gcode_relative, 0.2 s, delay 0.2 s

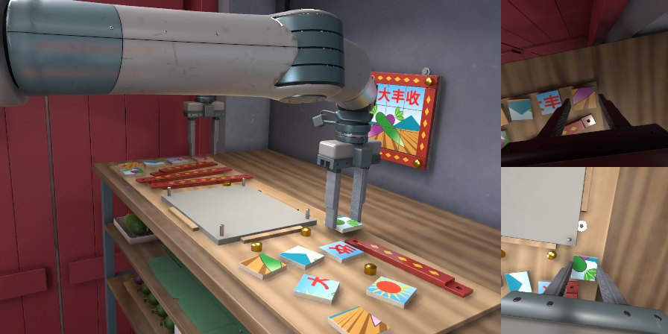R 765 -119 35, 0 0 -100, 100 7 0, 57. L 718 558 41, 0 0 -100, 100 4 0, 68. Base. Camera 190 -777 350, 46 86 -24, 89 -46 4

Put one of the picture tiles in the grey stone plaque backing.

T1 G91 G1 X-24.0 Y31.0 Z7.8 A0.0 B0.0 C13.0 S47.1
T2 G91 G1 X-0.5 Y0.0 Z0.3
